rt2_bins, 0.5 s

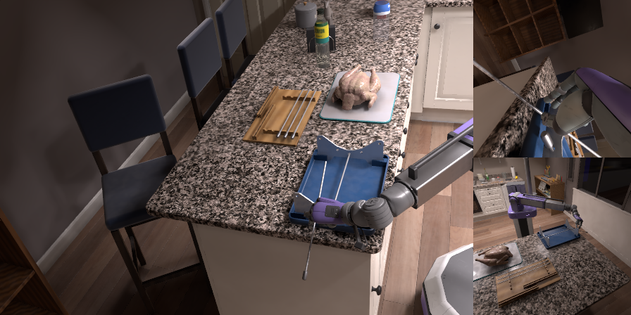R 476 631 58, 52 -32 -79, 81 47 34, 15, tips 15 33 122, 24 62 123, 6 62 123, -8 31 78, -18 32 70. Base. Camera -77 1456 1072, 57 -57 -59, -77 -62 -16

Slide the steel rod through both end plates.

0 144 97 200 128 128 128 213 128 128 128 128 128 128 128 128 128 128 128 128 128 128 128 128 128 128
